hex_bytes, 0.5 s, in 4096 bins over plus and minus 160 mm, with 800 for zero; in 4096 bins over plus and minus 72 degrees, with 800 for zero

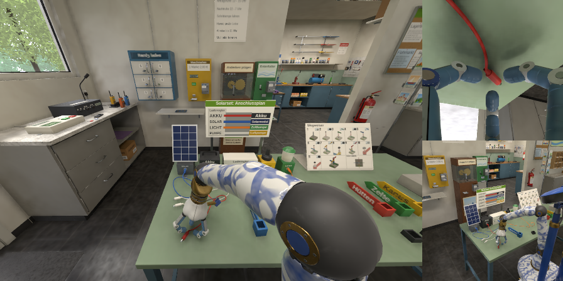R -81 542 327, -25 96 -14, -5 -16 -99, 30, tips 0 -23 133, 20 12 133, -20 11 133. Base. Camera 1328, 0 45 90, 100 0 0

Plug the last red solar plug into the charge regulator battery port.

79A818890800800800C9E800800800800800800800800800800800800
